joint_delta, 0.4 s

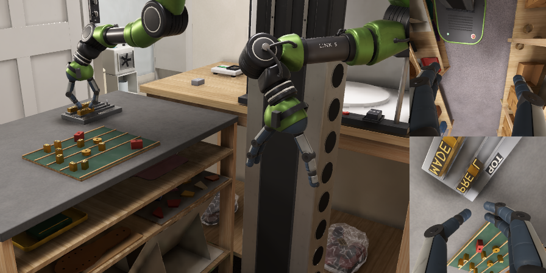R joints 89 8 74 31 -60 120, 130 -680 79, -5 5 -100, -77 64 6, 22, tips 0 -20 145, 12 19 146, -12 19 147. L joints -35 -32 118 -34 -109 -60, 223 189 139, 0 0 -100, 0 100 0, 126, tips 0 75 145, 12 -74 147, -12 -74 147. Torso joints 838. Base. Camera 955 642 533, -69 -63 -36, -68 74 0

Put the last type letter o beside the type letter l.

R359417598542382339501t500501500i500499500m500500500 B500500500
